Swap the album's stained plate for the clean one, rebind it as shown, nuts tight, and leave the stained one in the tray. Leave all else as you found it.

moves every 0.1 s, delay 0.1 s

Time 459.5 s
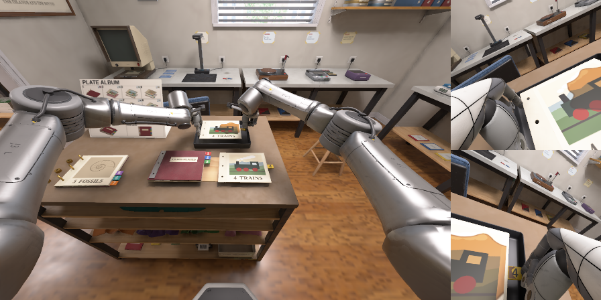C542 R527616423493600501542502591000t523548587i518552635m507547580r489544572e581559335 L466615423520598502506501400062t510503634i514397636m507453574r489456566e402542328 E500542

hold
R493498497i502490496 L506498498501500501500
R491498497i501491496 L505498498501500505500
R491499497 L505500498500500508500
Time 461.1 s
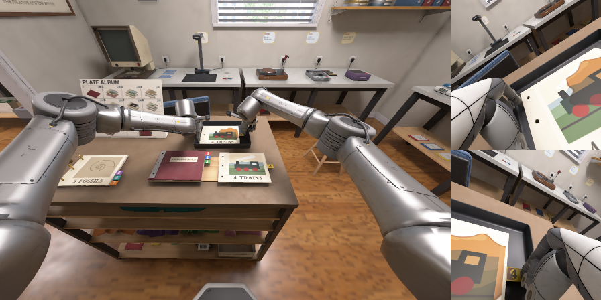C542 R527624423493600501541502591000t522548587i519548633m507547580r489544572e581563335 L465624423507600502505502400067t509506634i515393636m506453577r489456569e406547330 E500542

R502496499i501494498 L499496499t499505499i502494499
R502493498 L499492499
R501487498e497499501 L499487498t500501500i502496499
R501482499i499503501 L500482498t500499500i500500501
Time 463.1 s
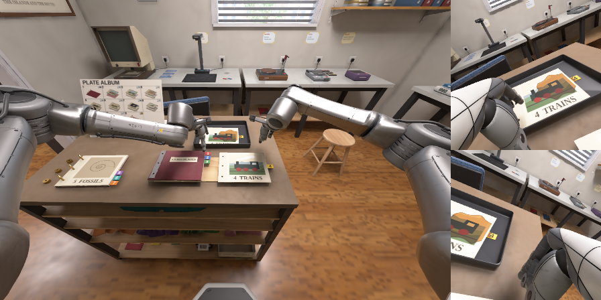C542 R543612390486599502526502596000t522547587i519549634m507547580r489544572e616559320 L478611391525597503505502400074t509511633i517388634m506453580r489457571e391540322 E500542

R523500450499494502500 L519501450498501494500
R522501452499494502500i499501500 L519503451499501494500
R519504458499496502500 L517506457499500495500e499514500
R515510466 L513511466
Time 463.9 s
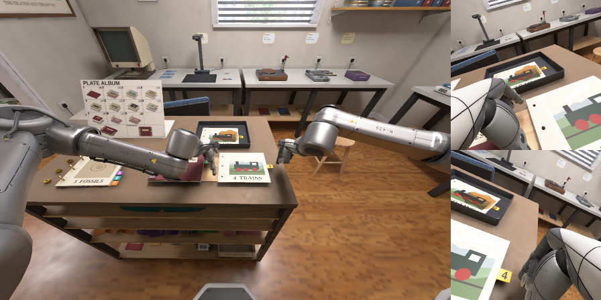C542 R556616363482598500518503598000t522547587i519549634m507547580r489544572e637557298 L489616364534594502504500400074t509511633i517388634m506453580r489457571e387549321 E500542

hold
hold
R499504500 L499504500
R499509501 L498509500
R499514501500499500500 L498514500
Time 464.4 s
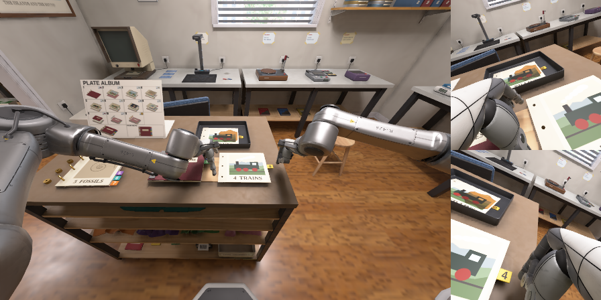C542 R556616364482598500518503598000t522547587i519549634m507547580r489544572e637557298 L489616364534594501504500400074t509511633i517388634m506453580r489457571e387550321 E500542

R499516501 L498516499
R499515499 L499514499
R499510499 L500511499t500498501i500502501
R496504499 L503505499t501495501i500505501e505504503
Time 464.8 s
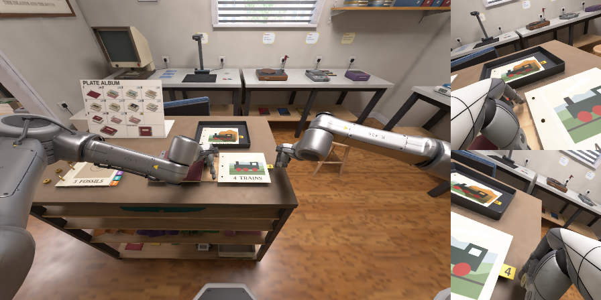C542 R556623364482598500517504598000t522547587i519549634m507547580r489544572e637561298 L489622364534594501504500400074t509511633i517388634m506453580r489457571e387555321 E500542

R493501499 L506502499e508502505
R492500499 L507499499i500505500e508501505
R493499499 L506500499i500502500e506500504
R494498498 L504499499t500495501i500506501m500500498r500500498e505501503
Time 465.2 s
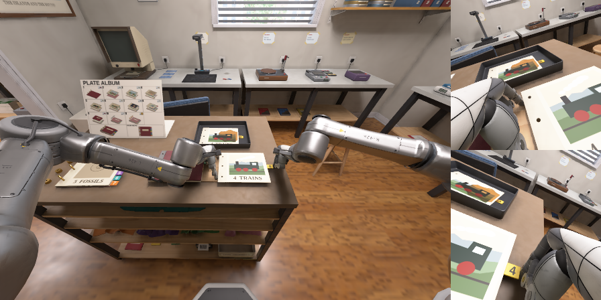C542 R554624364482598500517503598000t522547587i519550634m507547580r489544572e636562299 L491624364534594501504500400066t509505634i516393635m506453580r489457571e389556322 E500542

R494498498i500502501 L504499498t500494501m500500497r500500497e505501503
R494499498i500503501 L504498498t500494501m500500496r500500497
Li502504501m500500497r500500497
Ri500499500 Lt500495501m500500497r500499498
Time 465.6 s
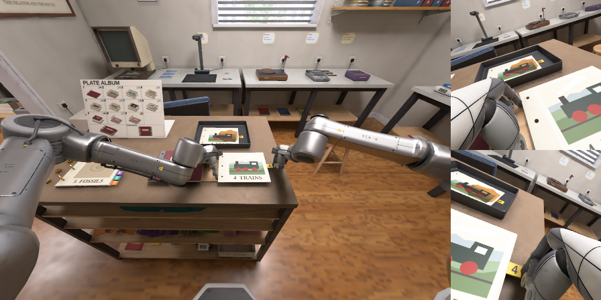C542 R553624364483598500518503598000t522548587i518554635m507547580r489544572e635562300 L492624365534594501504500400064t510505634i514395635m507453577r489457568e390556323 E500542

hold
Ri501497499
R496497499 L504497499
R496494499i501497499 L504494499
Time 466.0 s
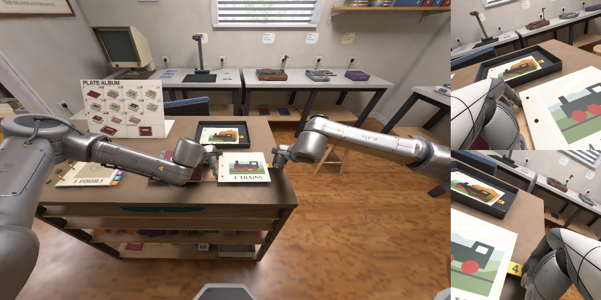C542 R553624364483598500518503598000t522548587i518555636m507547580r489544572e635563300 L492624365534594501505500400064t510505634i513395635m507453575r489456566e390556323 E500542

R495492499i501494498 L503492498
R495490498i501492498 L503490498
R495488498i502491497 L503488498
R495486498i501492497 L503486498
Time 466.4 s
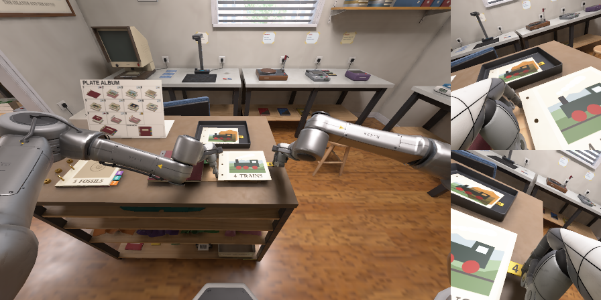C542 R553621364483599500518503598000t522548587i518556636m507547580r489544572e635561300 L492621365534594501505500400064t510505634i513395635m507453575r489456566e390554322 E500542

R492484499i501494498 L500483499
R488481501 L497481500
R481482502i501496499 L490482502
R476486503i501497499 L485486503
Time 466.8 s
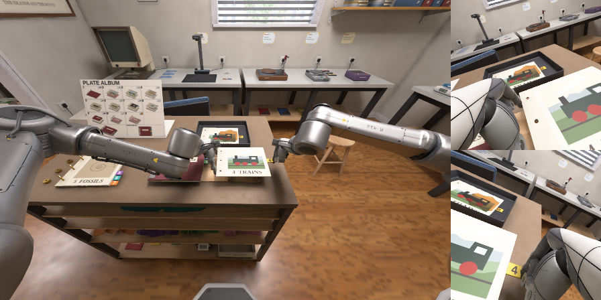C542 R551615365483598500518503598000t522548587i519551634m507547580r489544572e635558301 L490615365534594501504500400064t510505634i513396635m507453575r489456566e388550321 E500542

R474491503i501496499 L483490503e489488491
R475495502 L484494502
R479497501 L488496501
R483498499i501494498 L491498500
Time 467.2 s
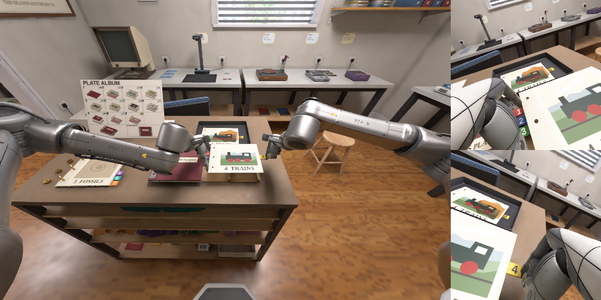C542 R543612366483598500518503598000t522548587i518553635m507547580r489544572e629559308 L482612367534594501504500400064t510505634i513396635m507453575r489456566e382545317 E500542

R488498499
hold
hold
Ri501494498
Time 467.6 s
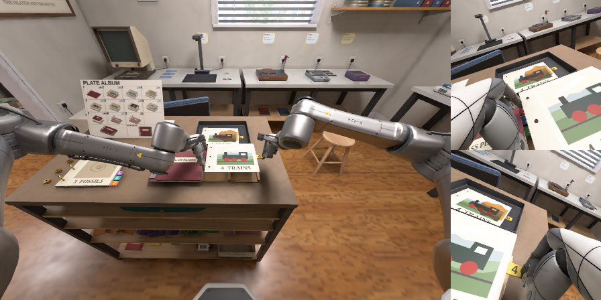C542 R540612367483599500518503598000t522548587i518552635m507547580r489544572e627559310 L479612367534594501504500400064t510505634i513396635m507453575r489456566e380545315 E500542

L504498498
B499505500
B498514500
B496524500
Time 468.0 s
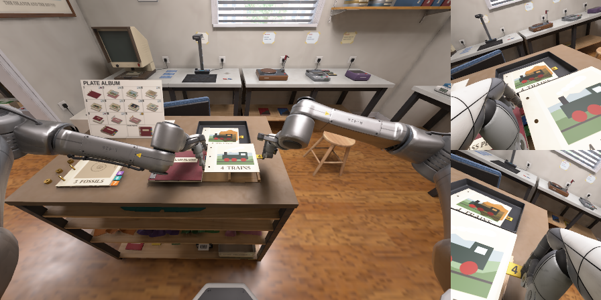C542 R540612367482598500518503598000t522548587i518552635m507547580r489544572e626559310 L479612367533594501504500400064t510505634i513396635m507453575r489456566e379545314 E500542

B495534500
B493543500
Ri501493497 B492551499
B490558500
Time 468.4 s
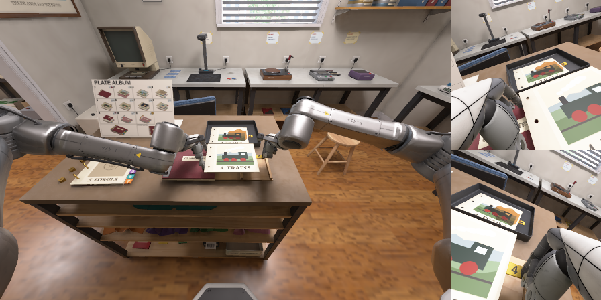C542 R540612366483598500518503598000t522548587i518552635m507547580r489544572e629559311 L479612367534594501504500400064t510505634i513396635m507453575r489456566e381545314 E500542

B490563500
Ri501494498 B489567500
Ri501495498 B489570500
B488572500
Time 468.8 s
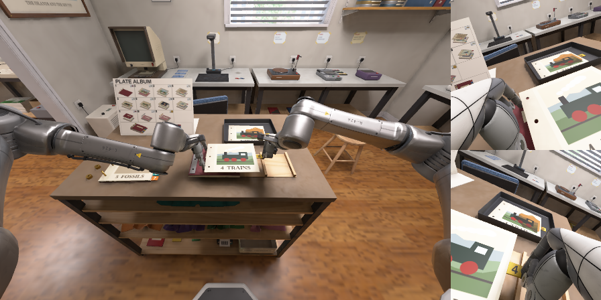C542 R540612367483598500518503598000t522548587i518553635m507547580r489544572e630559311 L479612367534594501504500400064t510505634i513396635m507453575r489456566e383545315 E500542

Ri501492497 B488572500
Ri501495498 B489569500
B490565500
B490560500
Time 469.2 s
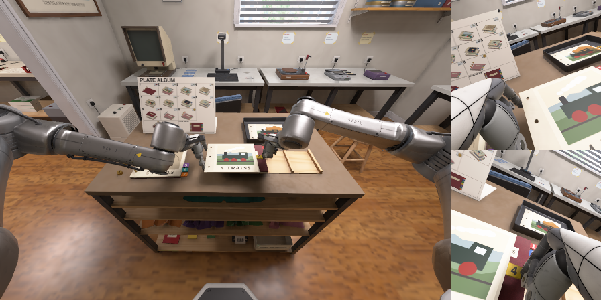C542 R541612367483599500518503598000t522548587i519550634m507547580r489544572e631559311 L479612367534594501504500400064t509505634i513396635m507453575r489456566e383545315 E500542

B491554500
B492547500
Ri501497499 B494538500
B496528500
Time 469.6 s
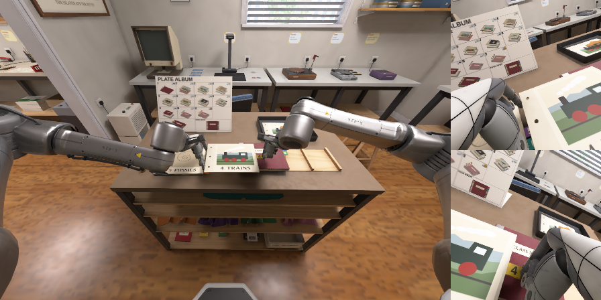C542 R541612367483599500518503598000t522547587i519550634m507547580r489544572e630559311 L479612367534594501504500400064t509505634i513396635m507453575r489456566e382545315 E500542

B497518500
Ri500497499 B499508500
hold
hold
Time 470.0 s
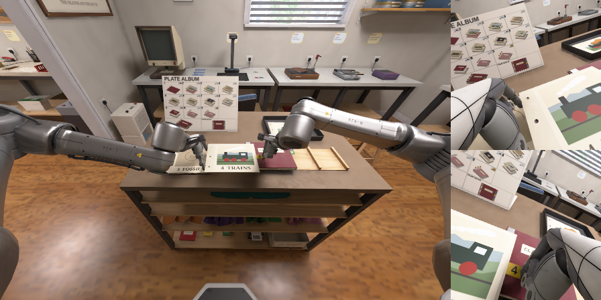C542 R541612367483599500518503598000t522548587i519551634m507547580r489544572e628560310 L479612367534594501504500400064t510505634i513396635m507453575r489456566e380545315 E500542

hold
hold
Ri501495498
hold
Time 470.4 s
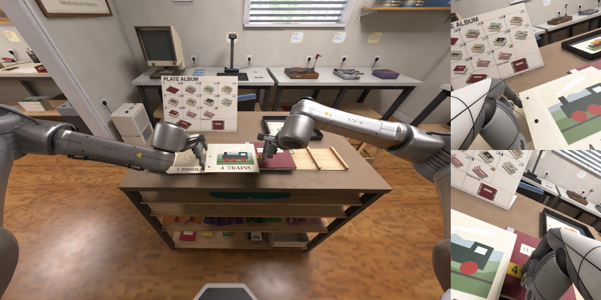C542 R540612367483598500518503598000t522548587i518553635m507547580r489544572e627559310 L479612367534594501504500400064t510505634i513396635m507453575r489456566e380545314 E500542

hold
R493499500i501494497 L501498501
R489499502 L497498503
R485499504i501492497 L493499504
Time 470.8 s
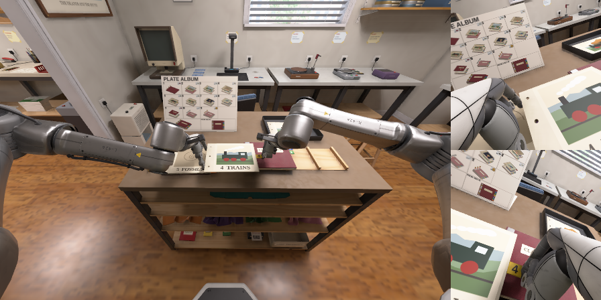C542 R539612367483598500518503598000t522548587i518553634m507547580r489544572e626560311 L478612368534594501504500400064t510505634i513396635m507453575r489456566e379545314 E500542

R482499506i501494498 L490499505
R478498507i501494498 L487499507
R475498508i501492497 L484499508
R472499509 L480499509
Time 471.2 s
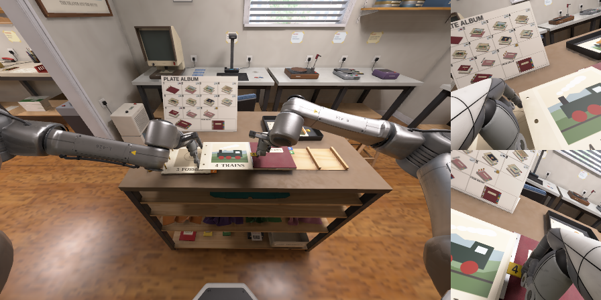C542 R534612370483598500518503598000t522548587i518553635m507547580r489544572e621561315 L472612371534594501504500400064t510505634i513396635m507453575r489456566e376544311 E500542

R469499509 L477498509
R467499508 L476499508e491494489
R467499507i501492497 L475499507501499500500
R467500506501498500500 L476499506
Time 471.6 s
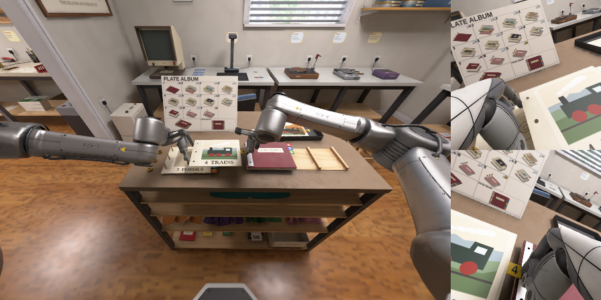C542 R523612374483599500518503598000t523548587i519551634m507547580r489544572e612562322 L461612375534594501504500400064t510505634i513396635m507453575r489456566e371542305 E500542

R467499506 L476499505
R467499504i501494498 L476499503500499499500
R466500502500499501500 L476499502
R467500501i501495498 L476499501
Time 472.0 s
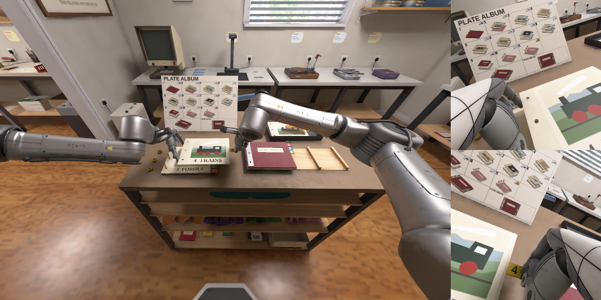C542 R511612377483599500516503599000t523548587i519551634m507547580r489544572e601563328 L449612377534594502506500400064t510505634i513396635m507453575r489456566e366540299 E500542

R469500500 L478499500e493494489
R473499499 L483500499
R478500499 L488499499500499500500
R483500498i501496499 L493499499
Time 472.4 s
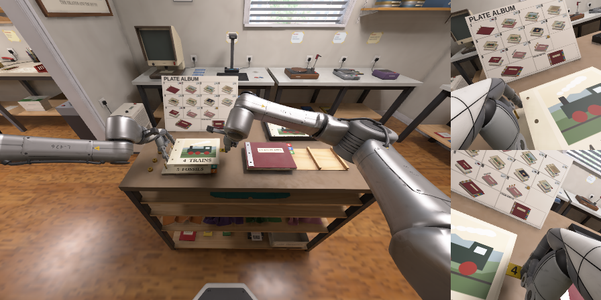C542 R501613378483599500516503599000t522548587i519550634m507547580r489544572e592564332 L439613377534594502506500400064t510505634i513396635m507453575r489456566e362538292 E500542

R487499497 L497499498
R491499497i501497499 L501499498
Ri501495498
hold
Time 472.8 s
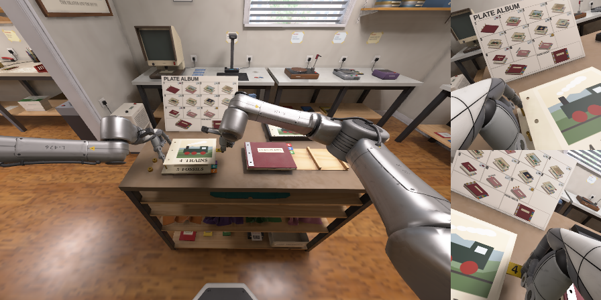C542 R497613378483599500516503599000t522548587i518553635m507547580r489544572e588564333 L436613377534594502506500400064t510505634i513396635m507453575r489456566e361538290 E500542

hold
R492498498i501493498 L501499498
R487499497i501495498 L496499498
R483501497i501493497e484505504 L492501497
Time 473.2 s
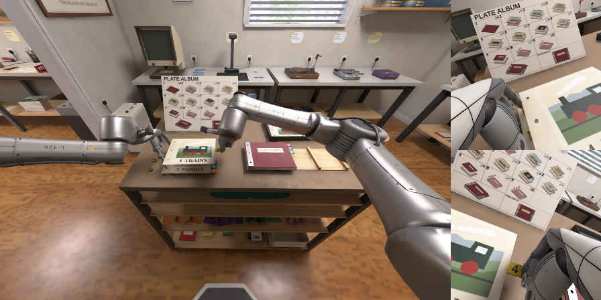C542 R496613378483598500516503599000t522548587i518554635m507547580r489544572e587564334 L434613377534594502507500400064t510505634i513396635m507453575r489456566e360538290 E500542

R483504497e484508503 L492503497
R488506497i501496499 L497506498
R493506498i501496499 L503506499
R496504498 L506504499
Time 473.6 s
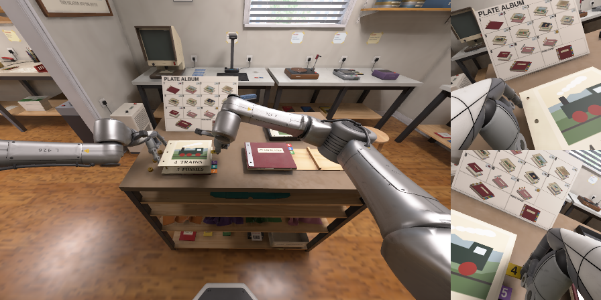C542 R492616378483599500516503599000t522548587i519550634m507547580r489544572e583566335 L430616377534594502506500400064t510505634i513396635m507453575r489456566e359538287 E500542

hold
R497499497
hold
hold
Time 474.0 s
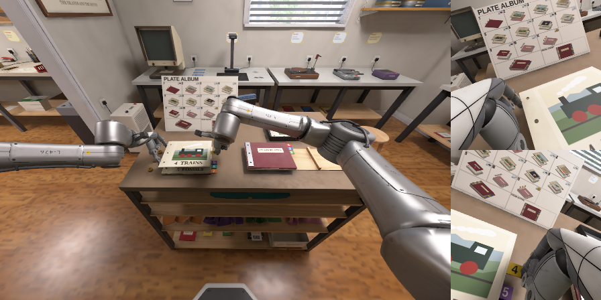C542 R492617377483599500516503599000t522548587i519553635m507547580r489544572e582567334 L430617377534594502506500400064t510505634i513396635m507453575r489456566e359539287 E500542

R497501498i501493498 L506500499
R497502497 L506502499
R497503497 L506502499
R496502498 L506502499
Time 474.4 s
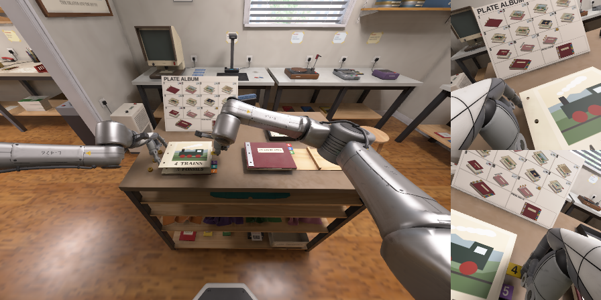C542 R492618377483599500516503599000t522548587i519551634m507547580r489544572e583567334 L430618377534594502506500400064t510505634i513396635m507453575r489456566e359539287 E500542

R497501499
R497501499 L507500500
R496500498i501496498 L506500499
R495500497 L505500498
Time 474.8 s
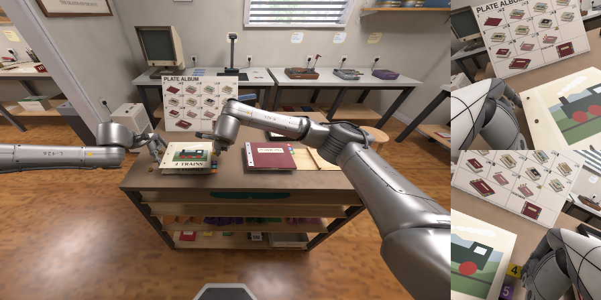C542 R492619378483599500516503599000t522548587i519551634m507547580r489544572e583568334 L430619377534594502506500400064t510505634i514396635m507453575r489456566e359540288 E500542

R495499496i501497499 L505499497
R497499495 L506499497
R497500496 L507500498
R497501498 L507501499
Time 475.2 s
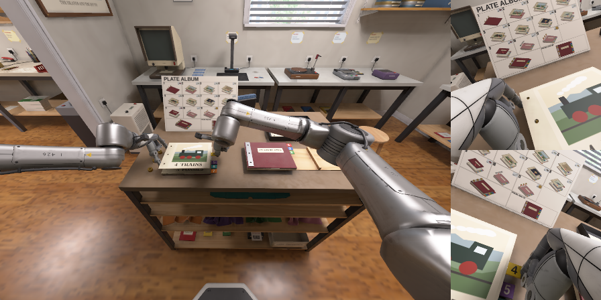C542 R492619377483599500516503599000t522548587i519551634m507547580r489544572e582568334 L430619377534594502506500400064t510505634i514396635m507453575r489456566e359540287 E500542

R497501499 L506501499
Ri500496498
hold
Ri500497499
Ri500497499
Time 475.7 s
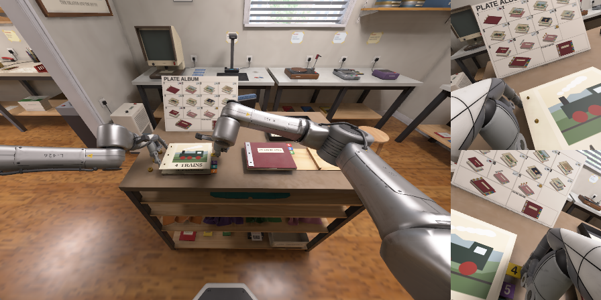C542 R492620377483599500516503599000t522548587i519551634m507547580r489544572e582568334 L430620377534594502506500400064t510505634i514396635m507453575r489456566e359541288 E500542

R497500498i500498499 L506499499
R497501498 L506501499
R497503498 L506503499
R497504498i500497499 L506503499
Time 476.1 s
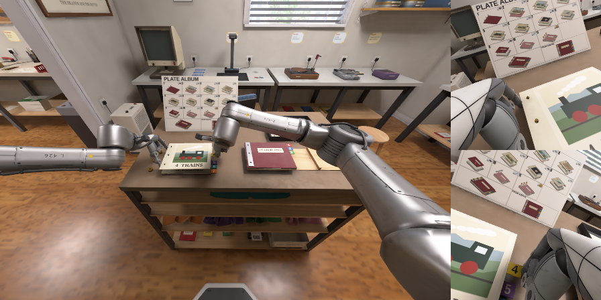C542 R492620377483599500516503599000t522548587i518553635m507547580r489544572e582569334 L430620377534594502507500400064t510505634i514396635m507453575r489456566e359541288 E500542

R497505498i500498499 L506504499
R497505498i500497499 L506505498
R498505498 L505505498
R500505498i501493498 L503504499t500496501m500500499r500500499
